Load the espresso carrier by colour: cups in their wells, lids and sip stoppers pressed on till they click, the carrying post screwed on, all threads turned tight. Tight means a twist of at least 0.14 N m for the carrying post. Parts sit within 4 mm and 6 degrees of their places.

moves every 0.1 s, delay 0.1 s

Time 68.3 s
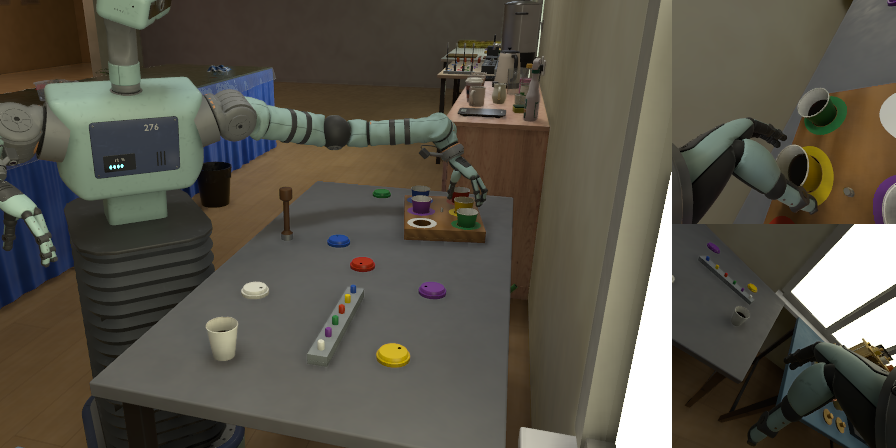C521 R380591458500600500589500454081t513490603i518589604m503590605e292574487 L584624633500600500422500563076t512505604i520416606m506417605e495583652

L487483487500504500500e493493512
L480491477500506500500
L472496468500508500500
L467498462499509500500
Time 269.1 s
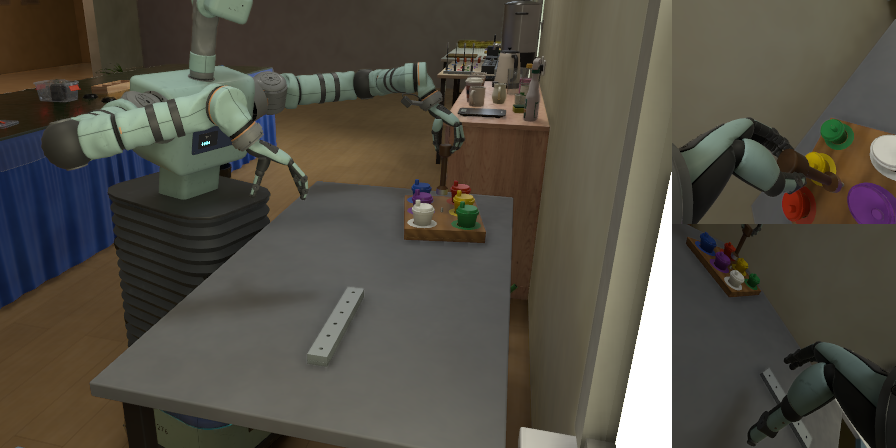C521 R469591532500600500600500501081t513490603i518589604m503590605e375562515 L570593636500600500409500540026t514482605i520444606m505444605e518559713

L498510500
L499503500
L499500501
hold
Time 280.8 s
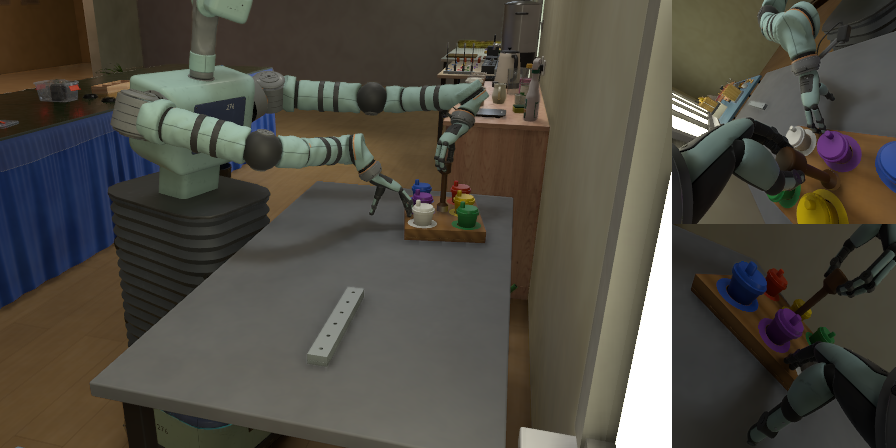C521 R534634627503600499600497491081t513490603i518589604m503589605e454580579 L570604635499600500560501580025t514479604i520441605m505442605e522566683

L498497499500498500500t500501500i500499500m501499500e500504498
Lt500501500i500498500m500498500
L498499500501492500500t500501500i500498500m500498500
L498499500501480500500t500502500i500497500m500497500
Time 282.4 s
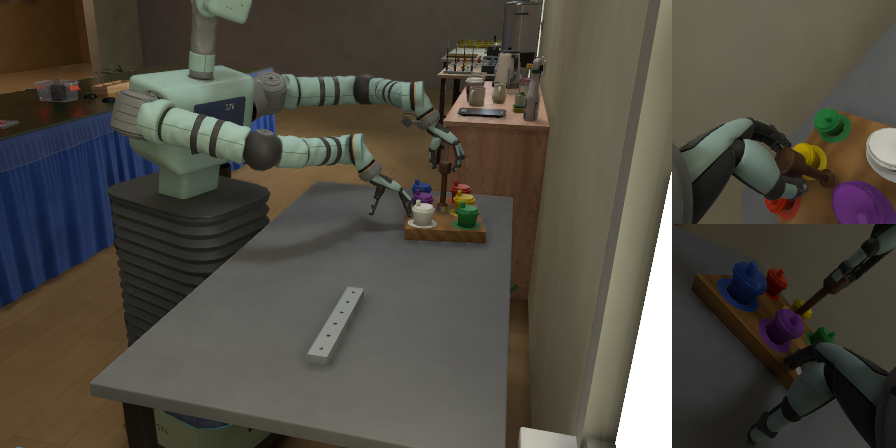C521 R534634627502600499600497491081t513490603i518589604m503590605e454580579 L570604635500600500402500522041t513488604i520433605m506434605e519563710

L500499499500450500500
Rm501501501 L500499500501449500500
L499498500501454500500
L499498499501463500500e499485464
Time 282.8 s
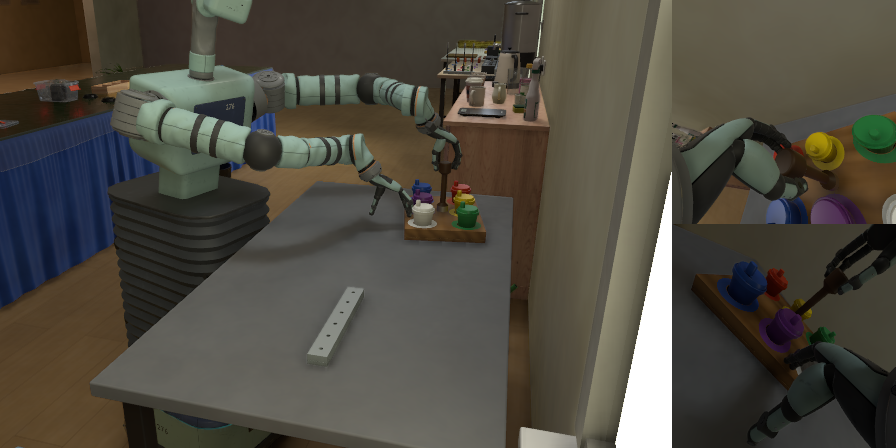C521 R534634627502600499600498491081t513490603i518589604m503590605e454580580 L570604635500600499414500448041t513488604i520433605m506434605e522560693

L499498499501475500500
L499498500500489500500
hold
Rm500501501 L499499500500500500500
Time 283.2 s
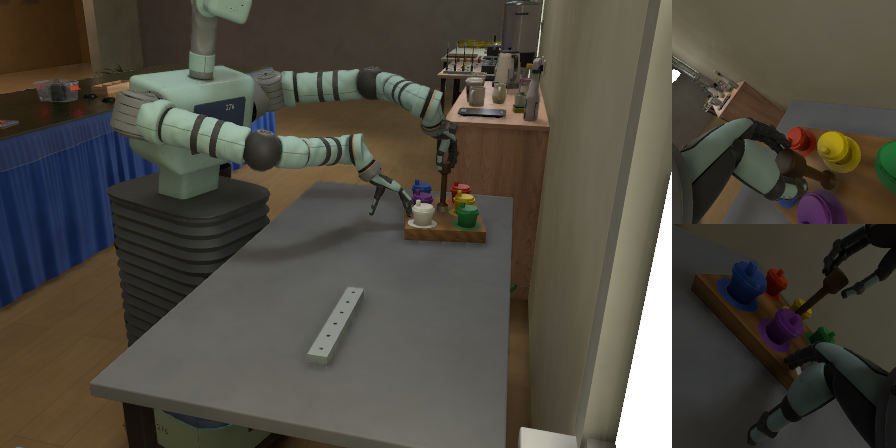C521 R534634627502600499600497491081t513490603i518589604m504590605e454580580 L570603635501600500440500420041t513488604i520433605m506434605e522555683

hold
hold
L499499500500501500500t500494500i500506500m499506500
L499499500500502500500t500489500i500511500m499511500
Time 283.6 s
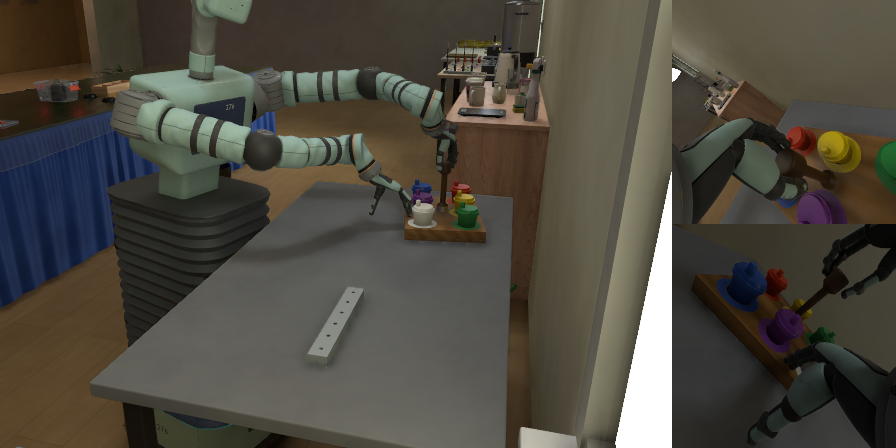C521 R534634627503600499600497491081t513490603i518589604m503590605e454580580 L570603635501600500440500420041t513488604i520433605m506434605e522555683

L499499500500502500500t500488500i500512500m500512500
L499499500500504500500t500498500i499502500m500501500
L499499499500514500500t501491498i499503499m500503498
L499499499500525500500t501481494i498507497m500508496
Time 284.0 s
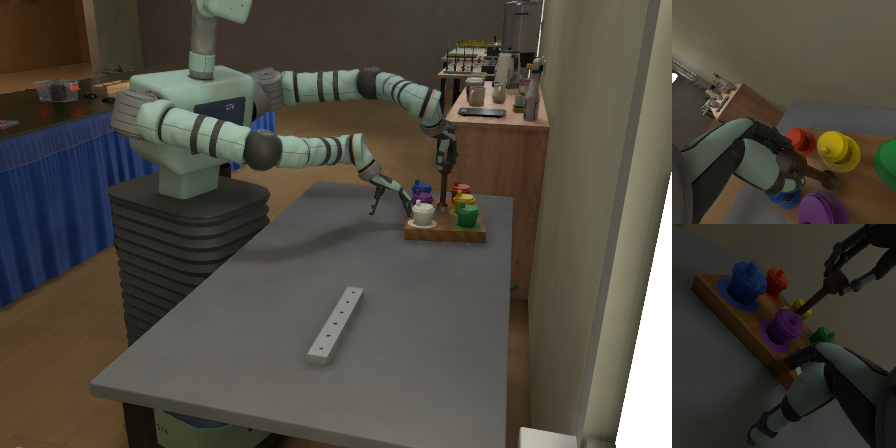C521 R534634627503600499600497491081t513490603i518589604m503590605e454580580 L570603635501600500437500422027t513481605i521441606m505441606e522556684

L499499500500537501500t502478493i498511497m500511496
Rm500501500 L500499500500546501500m500511496
L500499500500549500500t501478493i499513497m499513495e495509541
L500499500499549500500
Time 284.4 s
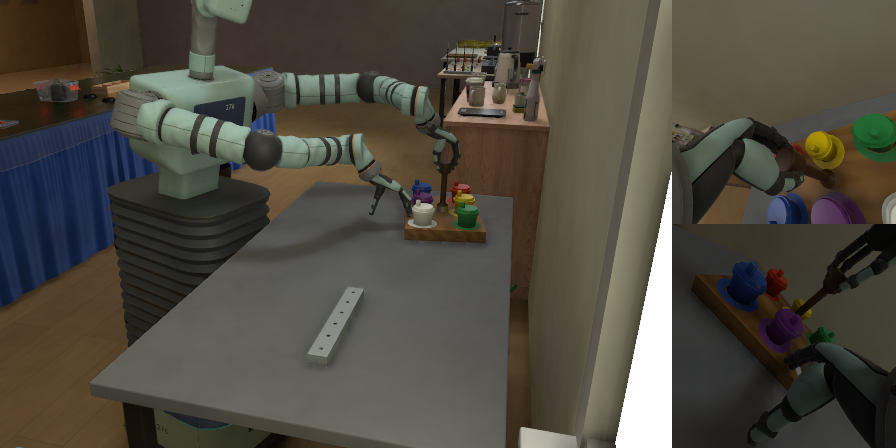C521 R534634627503600499600497491081t513490603i518589604m503590605e454580579 L570604635500600500403500474025t513479604i520441605m505441605e521561702

L500499500499550500500
Rm501501501 L499499500500550500500
L499499500500549500500
L500499500499550501500
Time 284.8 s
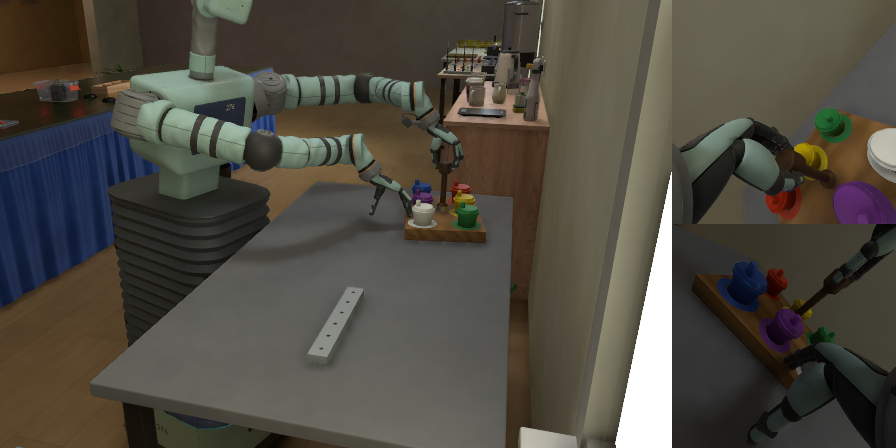C521 R534634627502600499600497491081t513490603i518589604m503590605e454580579 L570603635500600501408500539025t513479604i521442605m504442605e518563713

L500498500499550501500
L500498500499549500500
L500498499499549500500
L500498499499550501500
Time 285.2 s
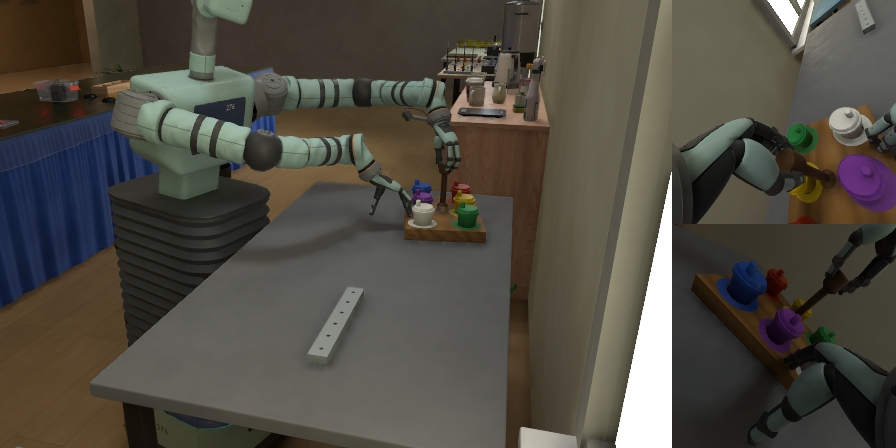C521 R534634627503600499600497491081t513490603i518589604m504590605e454580579 L570604635500600500460500592025t513480604i521442605m504442605e518567714

L500498499500550501500
L499498499500549500500
L499498499500542500500
L499498499500532500500
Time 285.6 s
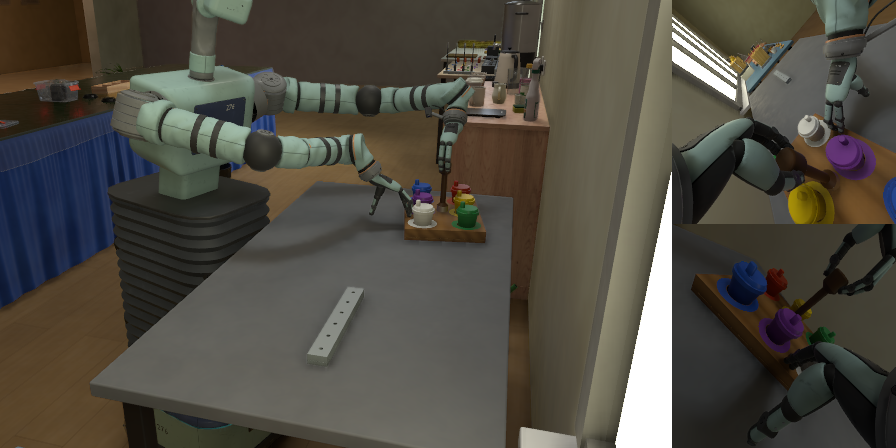C521 R534634627502600499600497491081t513490603i518589604m504590605e454580579 L570604635500600500533500594025t514479604i521442605m504442605e522570697

L499498499500518500500
Lt499477492m501511496
L499498499501501500500
hold
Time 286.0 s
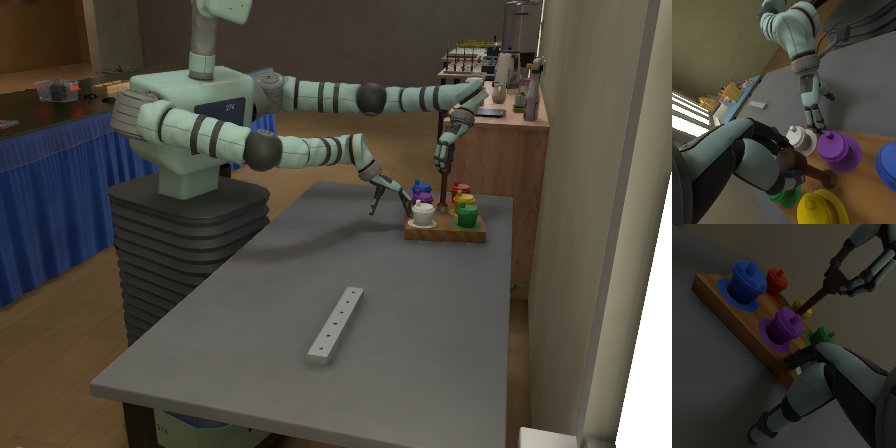C521 R534634627502600499600497491081t513490603i518589604m503590605e454580579 L570604635500600499560501580025t514479604i521442605m505442605e522567683

hold
L499499500500500500500
hold
hold
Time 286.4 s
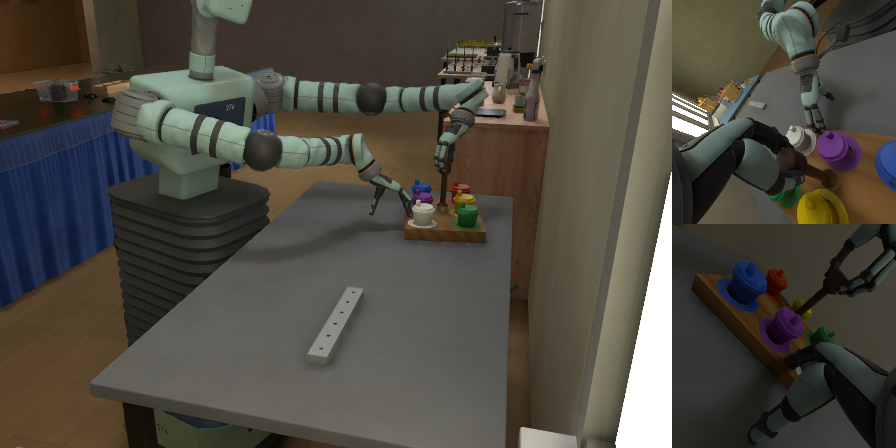C521 R534634627502600499600497491081t513490603i518589604m503590605e454580579 L570604635500600499560501580025t514479604i521442605m506442605e522567683

L499499499
Lt498481494i498510497m499510497
Lt499492498i499504499m500504499
L498498499501498501500t500501500i500499500m500499500
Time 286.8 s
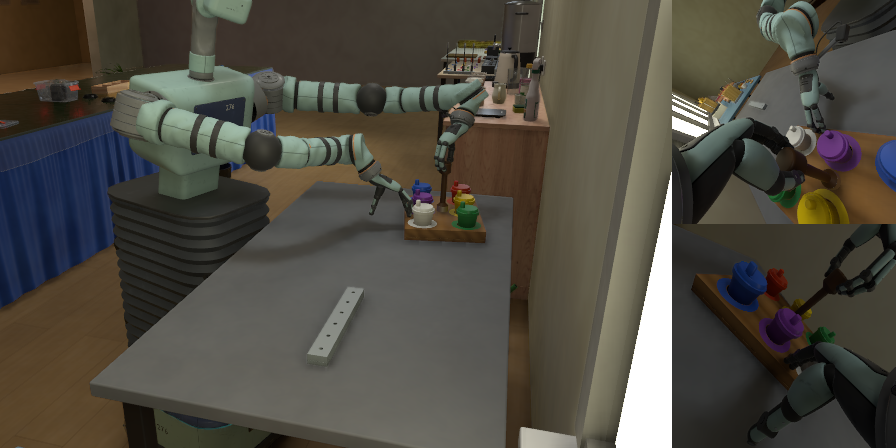C521 R534634627502600499600497491081t513490603i518589604m504590605e454580579 L570604635500600499560501580025t514479604i521442605m506442605e522567683

L498498499501497501500t500501500i500499500
Rm500500501 L499498499500497500500t500501500i500498500m500498500
L499498500500489500500t500501500i500498500m500498500e499509515
Rm500501500 L498499500500477500500t500504500i500496500m500496500
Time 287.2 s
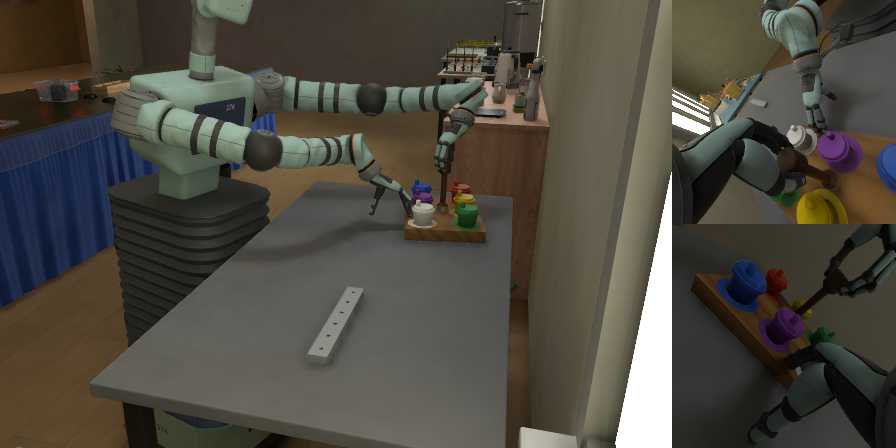C521 R534634627503600499600497491081t513490603i518589604m504590605e454580579 L570603635500600500558500582029t514482605i521440606m506440605e522567685

L498499501500464500500t499507500i499494500m500494500
L499499501500455501500t499505500
L499499500500451500500
L498499499500450500500t499500500
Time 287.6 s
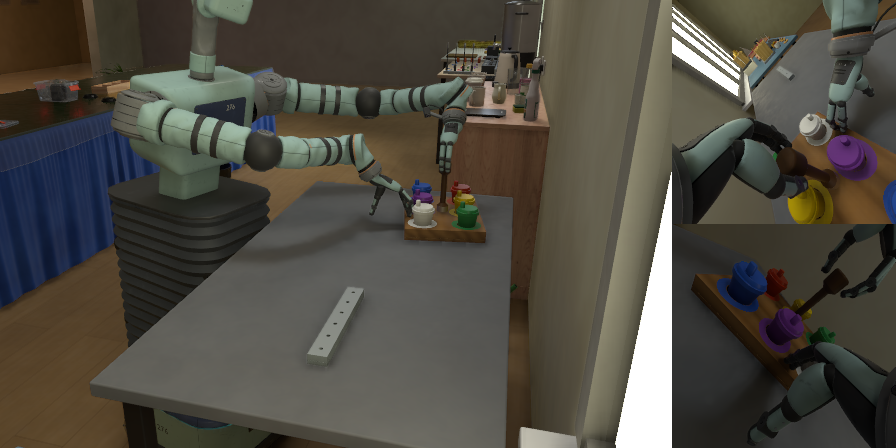C521 R534634627502600499600497491081t513490603i518589604m503590605e454580579 L570603635500600500511500599040t514488605i521434606m506434606e520572703

Rm501501501 L498499499499450500500
L499499499499451500500
L499499500499451500500
L500499500499450500500
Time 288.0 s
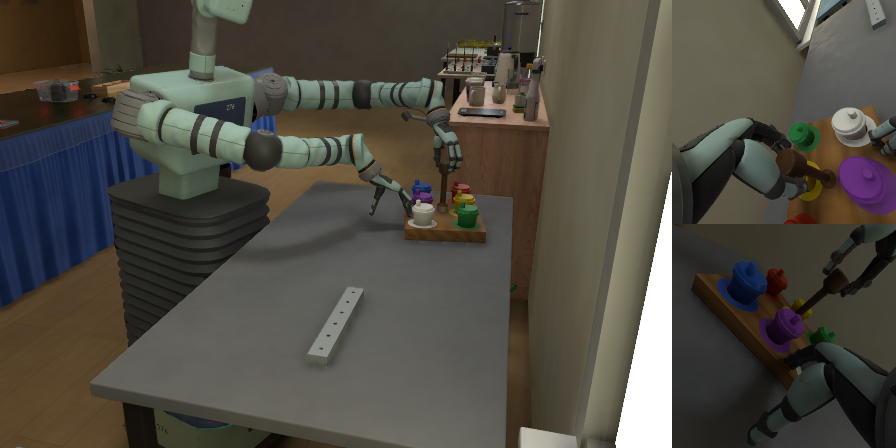C521 R534634627502600499600498491081t513490603i518589604m503590605e454580579 L570603635500600501439500580042t513488605i520433606m506433606e517567715

L500499499500450500500
L500499499500450500500
L500499500500450500500
Rm500500501 L500498500501450500500
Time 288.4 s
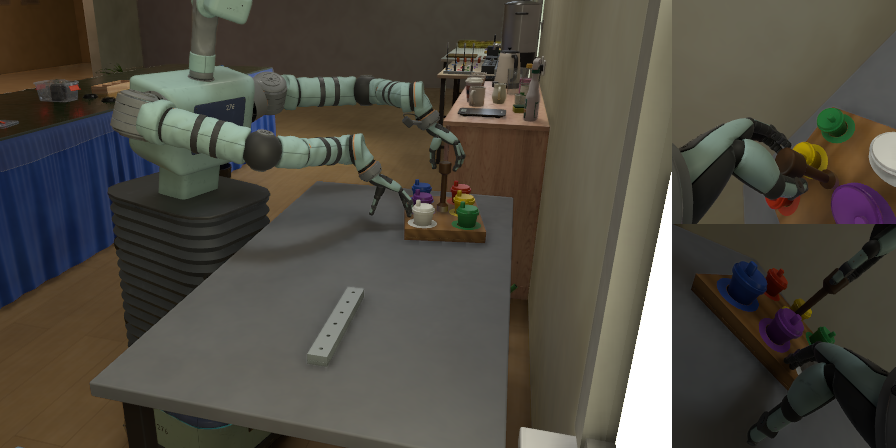C521 R534634627502600499600498491081t513490603i518589604m504590605e454580579 L570604635500600499400500507042t513488605i520433606m506433606e520563706

L499499499501450500500
L499499499501451500500
L499498500502457500500
L499498499501466500500e499483464
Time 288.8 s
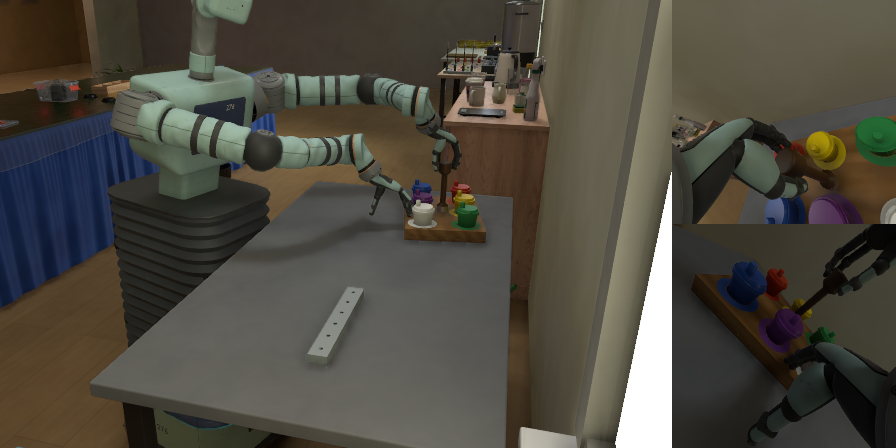C521 R534634627502600499600497491081t513490603i518589604m503590605e454580579 L570604635500600499417500444042t513488605i520433606m506433606e522560692

L499498499500479500500
L499497500
hold
hold
